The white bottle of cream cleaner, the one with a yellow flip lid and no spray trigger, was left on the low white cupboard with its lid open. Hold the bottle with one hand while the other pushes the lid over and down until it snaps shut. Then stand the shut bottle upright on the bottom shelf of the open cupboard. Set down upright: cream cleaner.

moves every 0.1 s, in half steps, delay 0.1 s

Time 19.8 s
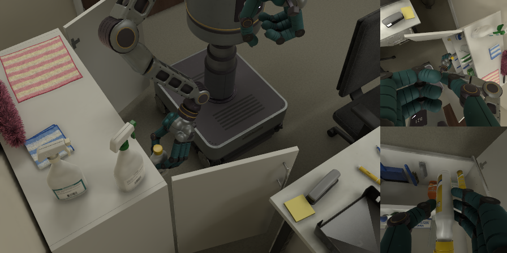C554 R467886484453577456569500427040t500466732i537532735m500535735r463528734e439731514 L544698472473596492405472486000t500500732i537483673m500483673r463483673e598573579

R501502503e501510498 L499504504e497514493
R501512503e501520498 L502516504e499524494
R502522501e501530498 L502528504e499536494
R502530501e500538500 L501534503e499542494
R501540503e504546501 L501544503e498548492
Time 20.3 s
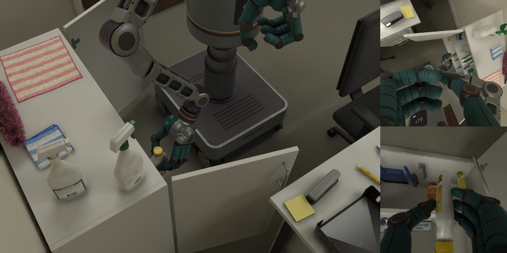C554 R467891484453577456569500427040t500466732i537532735m500535735r463528734e440735514 L544703472473596492405472486000t500500732i537483673m500483673r463483673e598577579

R501542503e504548501 L502546504e498548492
R502540501e504546501 L501542506e497546493
R502534501e503542499 L499536504e499544494
R501532503e501540498 L501536503e497544493
R501530503e498538499 L502534504e497544493
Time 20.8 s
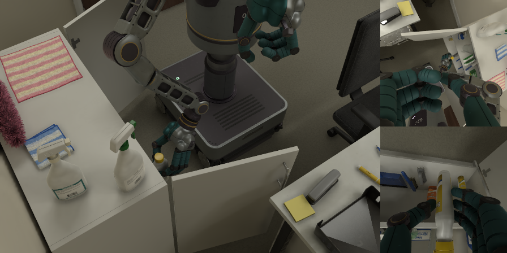C554 R467904484453576456569500427040t500466732i537532735m500535735r463528734e440747514 L544716472473596492405472486000t500500732i537483673m500483673r463483673e598588579

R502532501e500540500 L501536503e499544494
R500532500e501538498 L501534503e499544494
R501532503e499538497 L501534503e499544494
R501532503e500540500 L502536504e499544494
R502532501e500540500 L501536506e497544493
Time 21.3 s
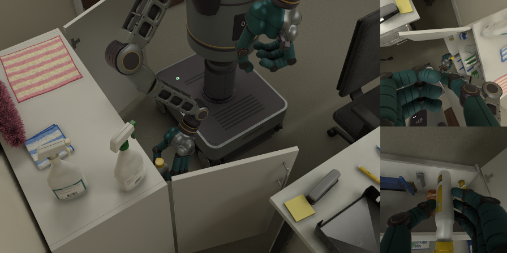C554 R467915484453577456569500427040t500466732i537532735m500535735r463528734e440758514 L544726472473596492405472486000t500500732i537483673m500483673r463483673e598599579

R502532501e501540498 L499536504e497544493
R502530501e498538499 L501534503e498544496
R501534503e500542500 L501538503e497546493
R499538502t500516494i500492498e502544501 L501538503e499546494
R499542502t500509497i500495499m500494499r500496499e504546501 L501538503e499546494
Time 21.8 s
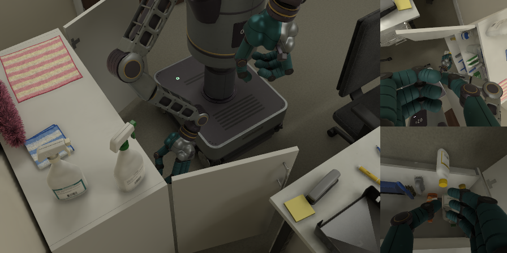C554 R467925484453576456569500427017t500481727i537522732m500526732r463520731e440769514 L544738472473596492405472486000t500500732i537483673m500483673r463483673e598610579

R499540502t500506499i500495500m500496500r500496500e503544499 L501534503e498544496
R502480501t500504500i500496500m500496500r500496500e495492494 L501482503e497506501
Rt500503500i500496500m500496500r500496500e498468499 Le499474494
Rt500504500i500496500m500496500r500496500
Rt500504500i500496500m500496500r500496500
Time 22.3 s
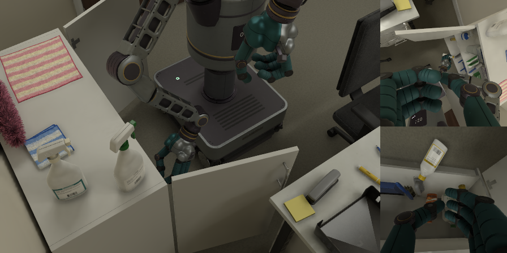C554 R467925484453576456569500427003t500489725i537516731m500520732r463514731e439771513 L544737472473596491405472486000t500500732i537483673m500483673r463483673e598613580

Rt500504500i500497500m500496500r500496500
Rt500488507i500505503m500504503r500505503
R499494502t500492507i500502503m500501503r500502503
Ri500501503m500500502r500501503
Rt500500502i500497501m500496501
